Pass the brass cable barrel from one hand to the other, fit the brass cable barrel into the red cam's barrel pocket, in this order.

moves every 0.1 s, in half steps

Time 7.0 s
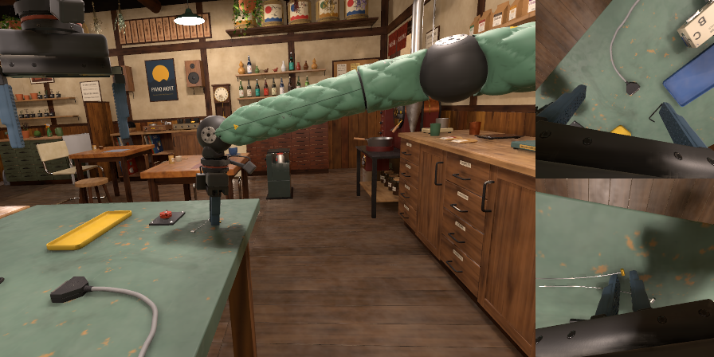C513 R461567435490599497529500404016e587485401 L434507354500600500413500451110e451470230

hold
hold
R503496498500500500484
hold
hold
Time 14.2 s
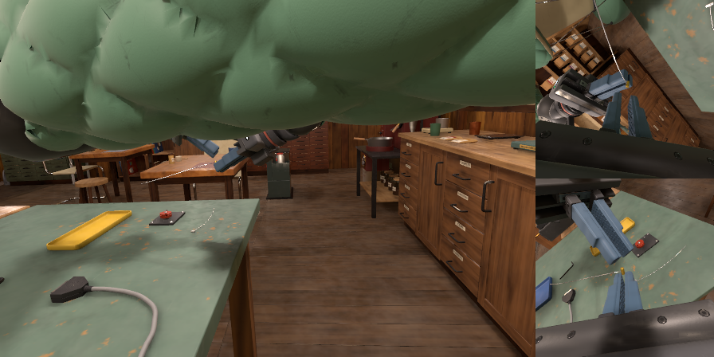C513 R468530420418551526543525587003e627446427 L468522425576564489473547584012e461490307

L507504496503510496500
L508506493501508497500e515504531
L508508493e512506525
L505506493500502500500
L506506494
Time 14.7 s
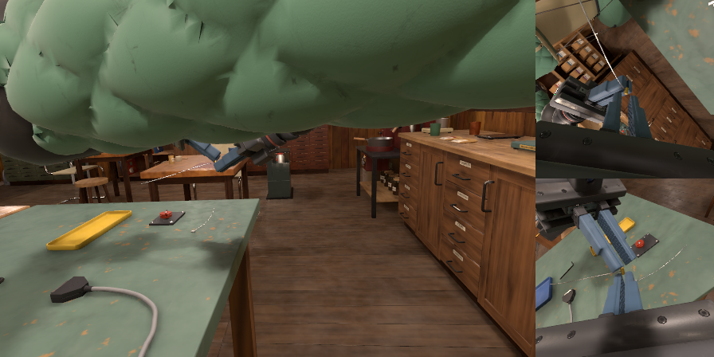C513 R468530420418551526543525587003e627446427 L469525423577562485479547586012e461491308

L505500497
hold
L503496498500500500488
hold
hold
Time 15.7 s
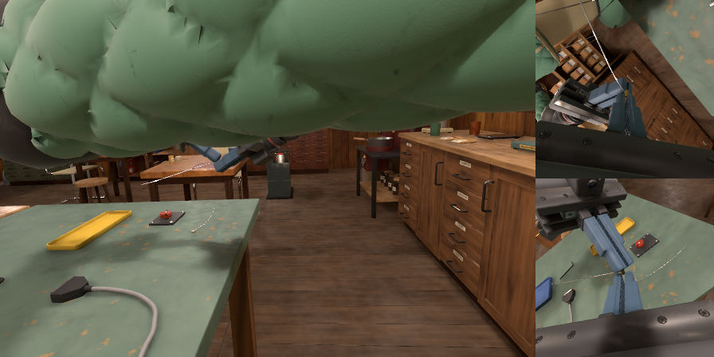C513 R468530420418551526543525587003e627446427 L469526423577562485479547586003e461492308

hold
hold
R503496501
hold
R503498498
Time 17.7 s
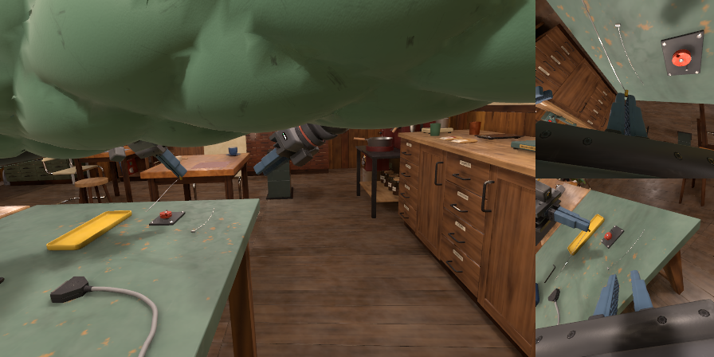C513 R492535429426558533558531576019e644443434 L442536439548580535425517564004e457490298

R545504527493510495500e514496504 L451518523510470517500
R541504523494510497500e511500503 L455522523510472517500
R536502523494510497500e509502504 L462534519509476516500
R531502519494508497500e504502503 L474546515507482512500
R524502514496506497500e498504501 L484554509504488507500
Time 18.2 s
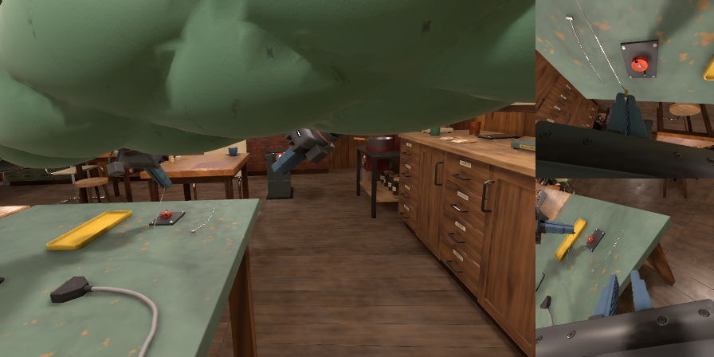C513 R502537436431563535565534568019e651441436 L430545445527582551411501545004e456492295

R519502510e496506500 L495552503502494503500
R516500507499504498500 L500546500
R512498505 L503530498
R508498502 L503516498
R507498501
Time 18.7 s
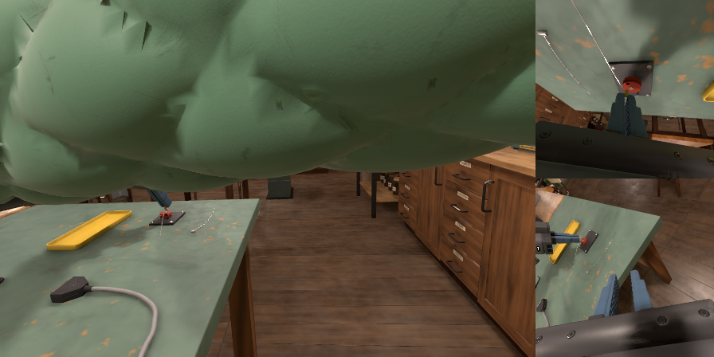C513 R505537438433564537568533566019e653440436 L429557445524582552410500543004e457497296

R504496500498500501500
hold
hold
L503496498500496500500
L503498498499492498500
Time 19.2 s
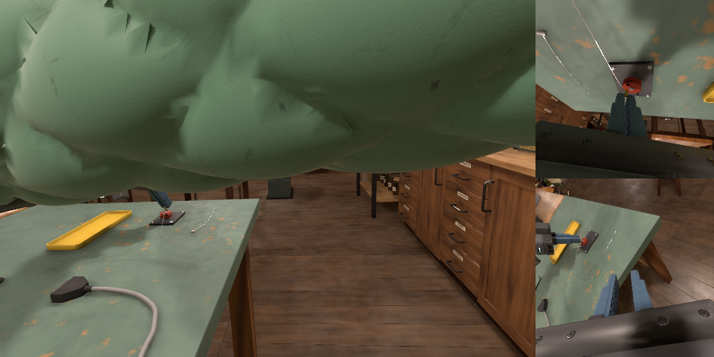C513 R506537438432564536567534566019e653441436 L429557445524582552409500541004e457497296

R503498498 L502498499499490498500
L502498499500488500500
L502498499500488500500
L502498499499486498500
L501500497499490498500
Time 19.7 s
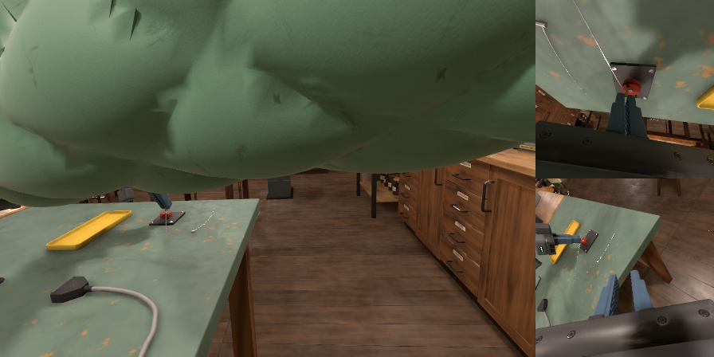C513 R506537438432564536567534566019e653441437 L429558445519582554405501531004e456496294

L501502497
L502502499
L504500500
hold
L503496498
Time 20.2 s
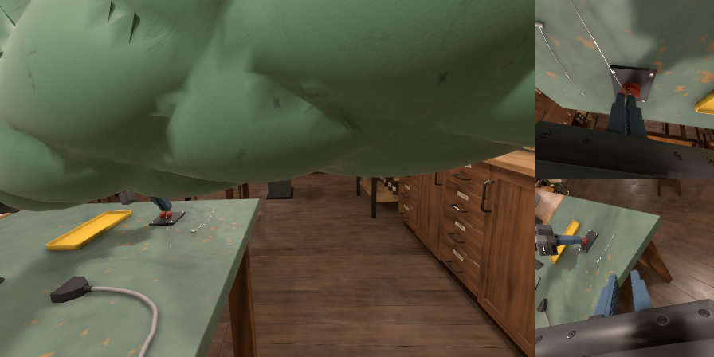C513 R506537438432564536567534566019e653441437 L429559445518582554404502529004e456497294

L502496499
L502498499
hold
L503498498
L503498498
L503498498
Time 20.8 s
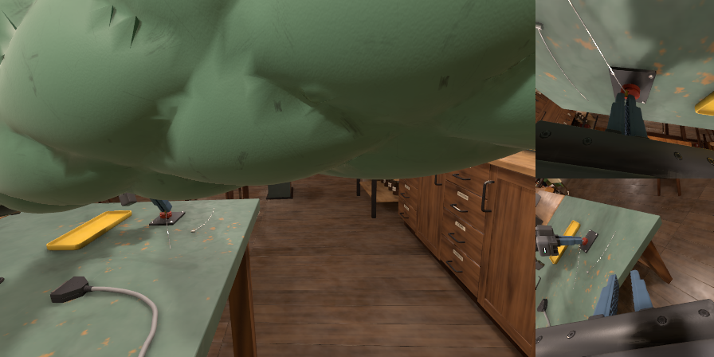C513 R506537438432564536567534566019e653441437 L429560445518582554404502529004e456497294

L503498498
L503500498
L504500500
L504500500
L503500498
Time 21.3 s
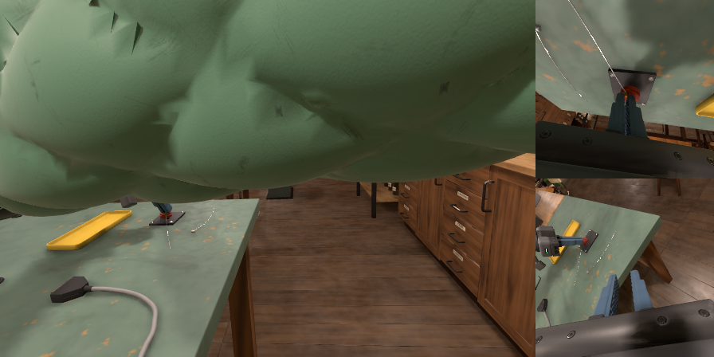C513 R506537438432564536567534566019e653441437 L429561445518582554404502529004e456498294

hold
L503500498
hold
hold
L503496498500500500500
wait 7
L503496498500500500510
L503496498500500500508
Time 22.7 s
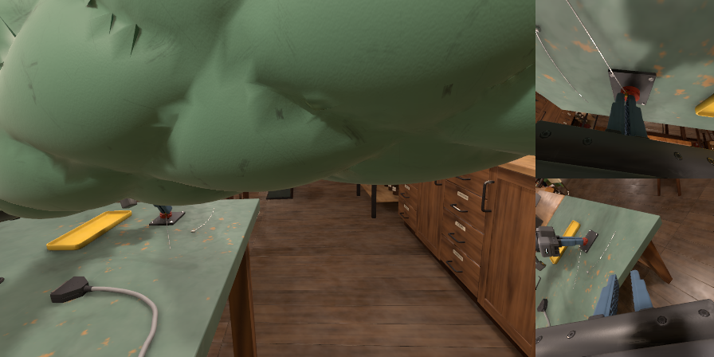C513 R506537438432564536567534566019e653441437 L429561445518582555404501529006e456498294

hold
hold
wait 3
L504492500
L504492500498500501500
L506492499
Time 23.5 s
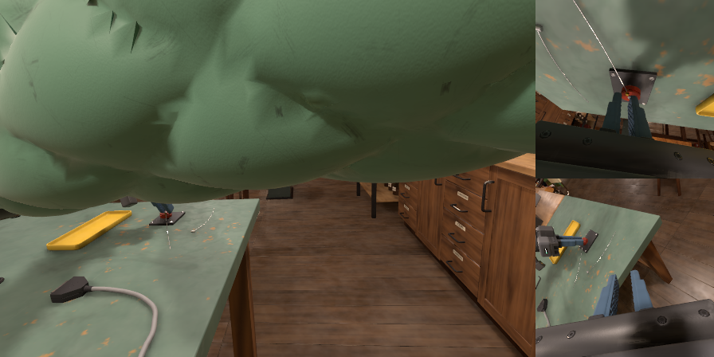C513 R506537438432564536567534566019e653441437 L429560445518582554404502529012e456498294

L509492500
L511494499
L511496499
L508500498
L501494497
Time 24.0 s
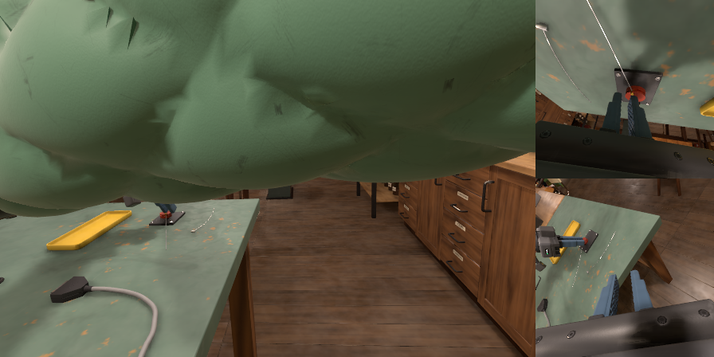C513 R506537438432564536567534566019e654441437 L431560445518582554404502529012e456498293

hold
L502494499
hold
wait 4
L502496499
L502498499
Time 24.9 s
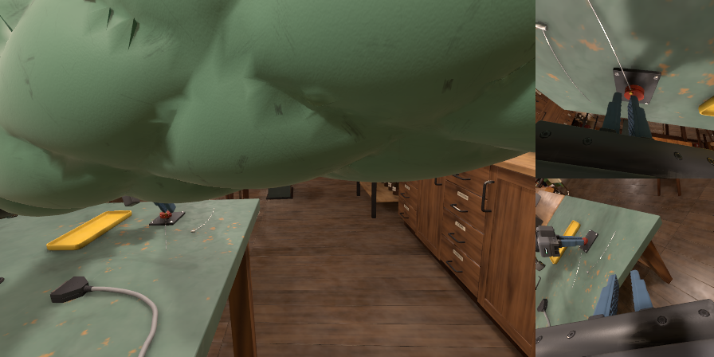C513 R506537438432564536567534566019e653441437 L430560445518582554404502529012e456498293

L503500498
L503500498
L502502499
L502504499
L503496498
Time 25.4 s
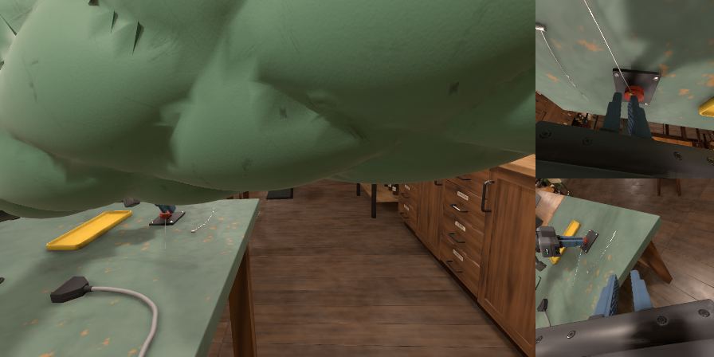C513 R506537438432564536567534566019e653441437 L430561445518582554404501530012e456498294

hold
hold
hold
hold
hold
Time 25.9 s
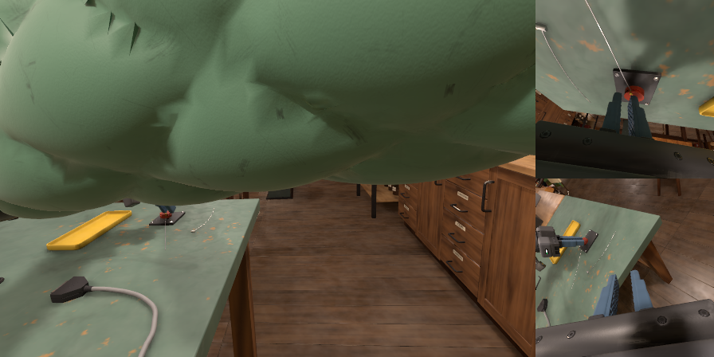C513 R506537438432564536567534566019e653441437 L430560445518582554404502529012e456498293

hold
L503492494500496500512
L503486489500490500500
L505484484501484502500
L508484477501480502500
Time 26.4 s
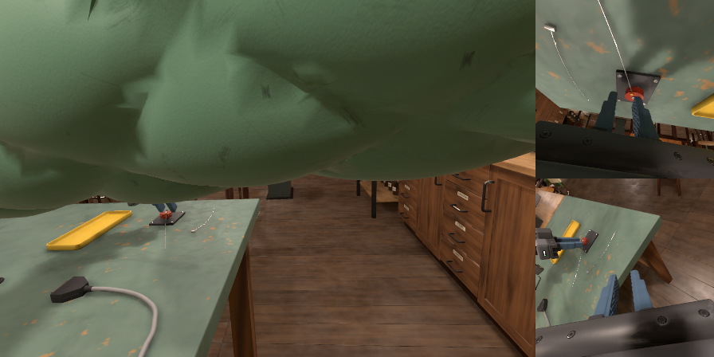C513 R506537438432564536567534566019e653441437 L430559442513582556402501521024e455497290

L507488471500476500500
L508492470500472500500
L508494470501472502500
L507494468501472502500e495486487
L507496468498472501500
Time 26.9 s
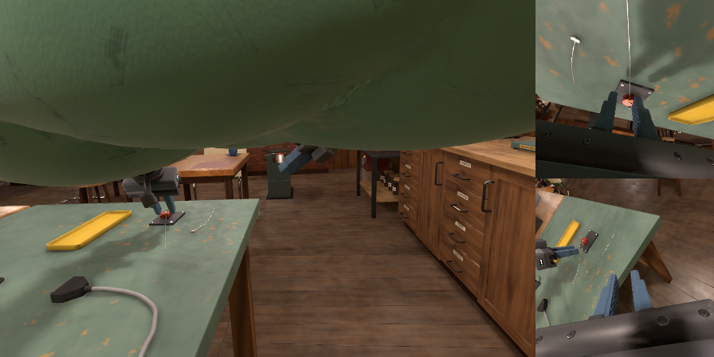C513 R506537438432564536567534566019e654441437 L432558434497582557400500494024e452491279

L507498468498474501500
L507502471500476500500
L506508474500478500500
L506518478500482500500
L505528484500488500500
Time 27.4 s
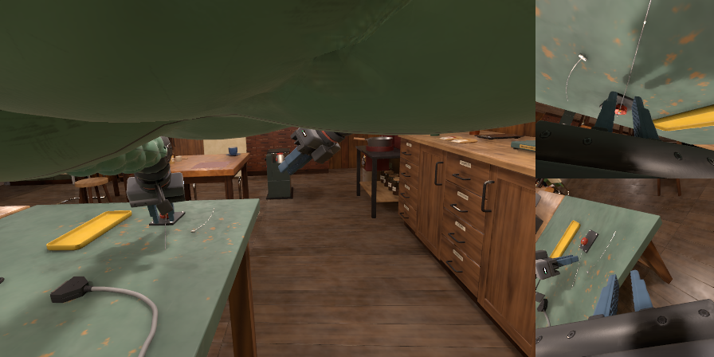C513 R506537438432564536567534566019e653441437 L432562427485582555403500474024e450490272

L505528493
L503520498
L503508501
hold
L503496498
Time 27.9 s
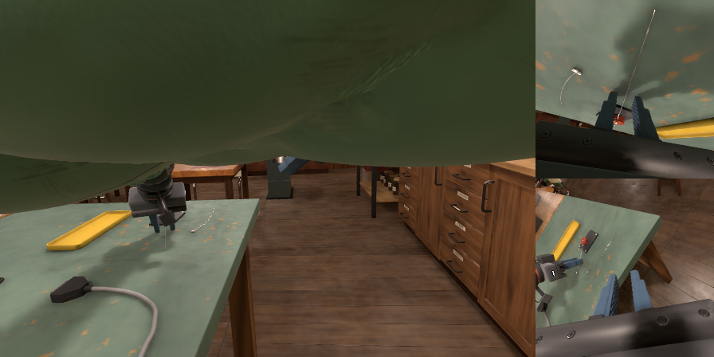C513 R506537438432564536567534566019e653441437 L432566427485582555404500473024e451492272

L503496498498498501476
hold
hold
hold
hold
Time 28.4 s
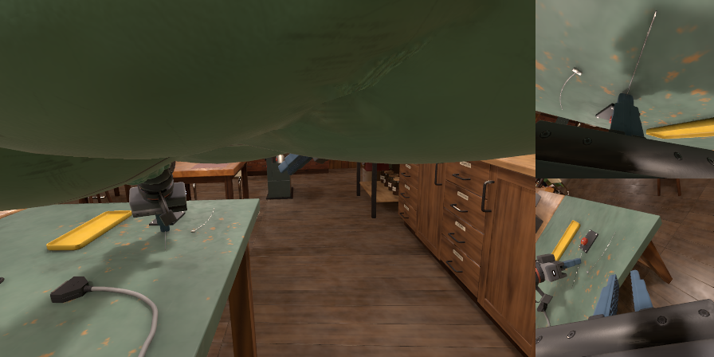C513 R506537438432564536567534566019e653441437 L432566427484582554404500472000e451492273

hold
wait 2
L504494500501496502500
L508492502501492502500
L514488504502482499500e504500528
L516484505500474500500e505496529
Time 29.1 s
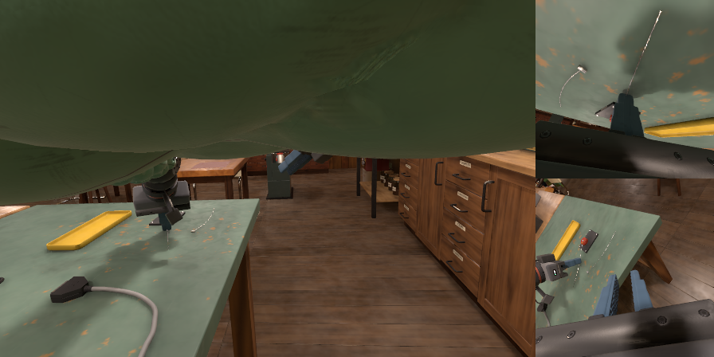C513 R506537438432564536567534566019e653441437 L434565428480582554406500465000e451491274

L520484507500468500500e506498540
L523486508500464500500
L522490511500462500500
L521492513500462500500
L519494514498462501500
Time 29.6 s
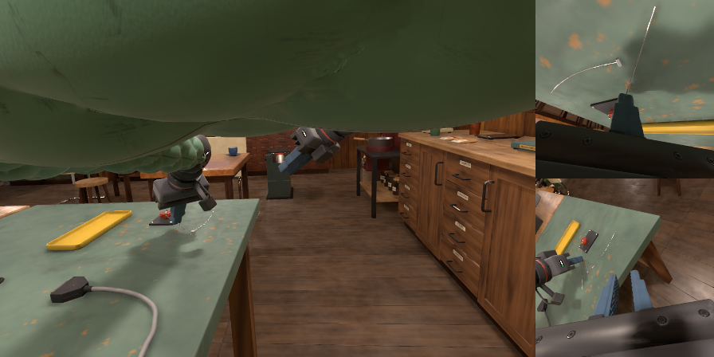C513 R506537438432564536567534566019e653441437 L439563430464582544423500436000e452490282

L519494514498462501500
L518496515500462500500
L516496516500462500500e521510571
L515496519501462502500e524508576
L513494518499462503500e526506575
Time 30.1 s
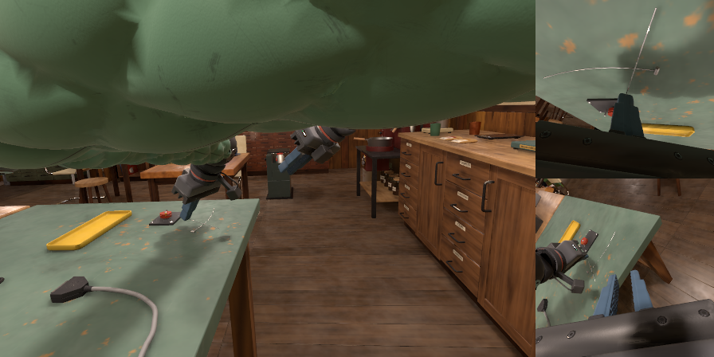C513 R506537438432564536567534566019e653441437 L443562435450582528451500413000e456491296

L513496518498462501500
L511496519500462500500
L509498520500462500500
L506498519500462500500
L506498522501462502500
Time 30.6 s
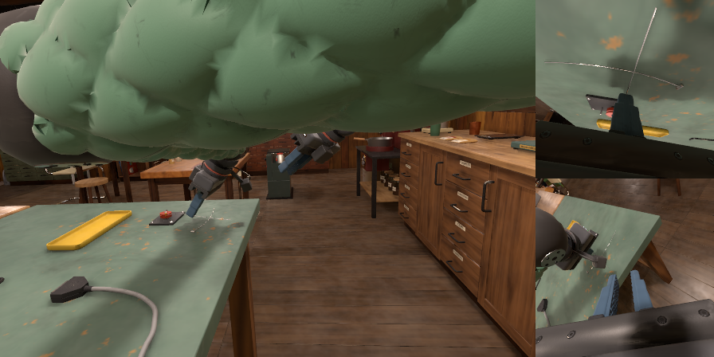C513 R506537438432564536567534566019e653441437 L445563441444582508485500401000e463493311

L506502522499462503500e545516580
L504504519498466501500e544514574
L502502515500472500500
L500502509500480500500
L503500505501488502500
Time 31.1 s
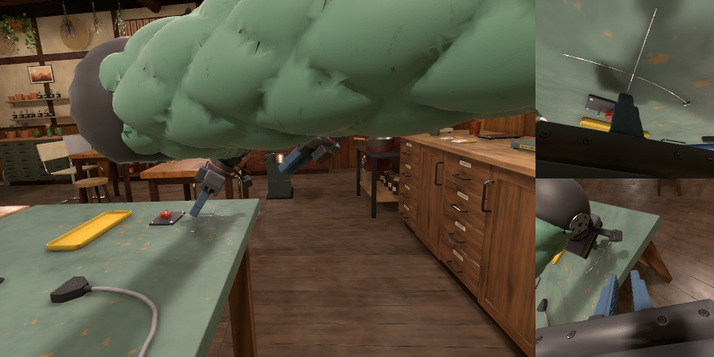C513 R506537438432564536567534566019e653441436 L445565446444582491515499401000e470495325

L503498501501494502500
hold
hold
L503496501
hold
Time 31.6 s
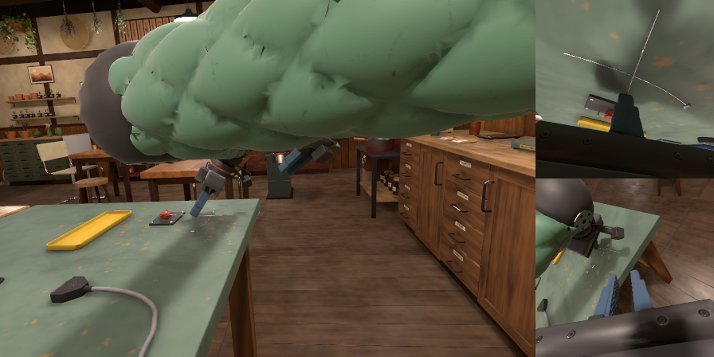C513 R506537438432564536567534566019e653441436 L445565446444582490517500401000e471496326

L503496501500500500516
L503496498
hold
hold
L504490500500500500534
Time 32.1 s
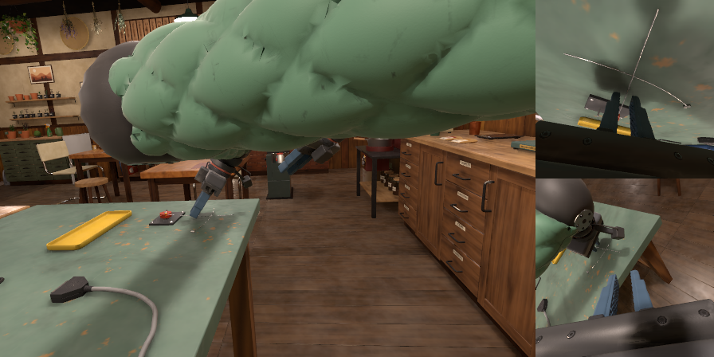C513 R506537438432564536567534566019e653441436 L445565446444582490517500401016e471496326

L504480500
L513462502
L527440503e512482521
L540426505e513474523
L544424505e514474524
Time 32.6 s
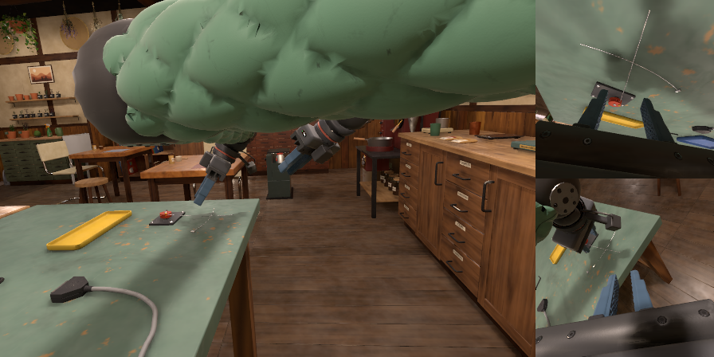C513 R506537438432564536567534566019e653441436 L450554447444582490517500401050e471490326

L540434505
L528456505
L515476503
L509488500
hold
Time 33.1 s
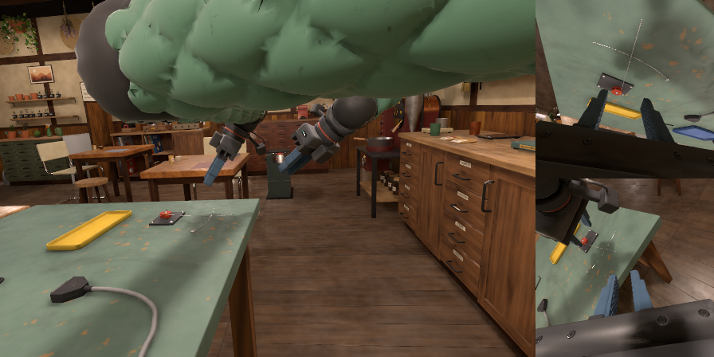C513 R506537438432564536567534566019e653441436 L456544448444582490517500401050e471486327

hold
hold
hold
hold
hold
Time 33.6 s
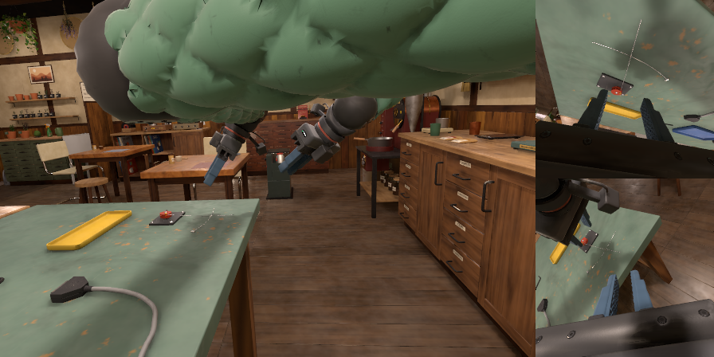C513 R506537438432564536567534566019e653441436 L456544448444582490517500401050e471486327

hold
hold
hold
hold
hold
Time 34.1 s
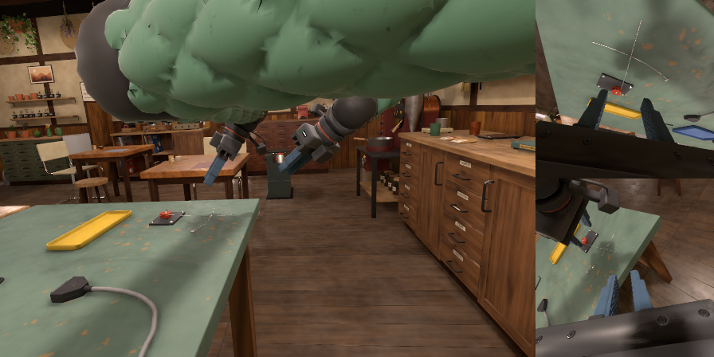C513 R506537438432564536567534566019e653441436 L456544448444582490517500401050e471486327

done
